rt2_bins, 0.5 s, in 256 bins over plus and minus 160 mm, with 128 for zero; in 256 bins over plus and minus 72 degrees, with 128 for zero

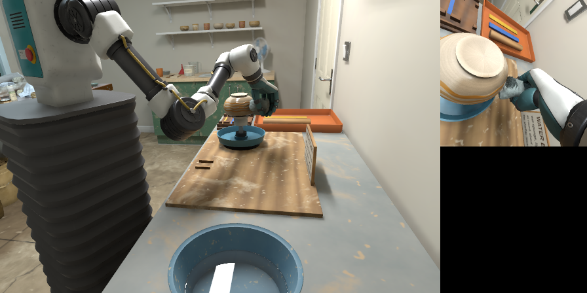R 470 -406 152, -7 -11 -99, 99 -10 -6, 0, tips 15 47 121, 22 59 125, 4 55 125, -13 51 122, -28 54 109. Base. Camera -405 -890 412, 73 58 -36, 60 -80 -5

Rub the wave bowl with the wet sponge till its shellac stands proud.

0 140 135 103 142 127 138 255 128 128 128 128 128 128 128 128 128 128 128 128 128 128 128 128 128 128
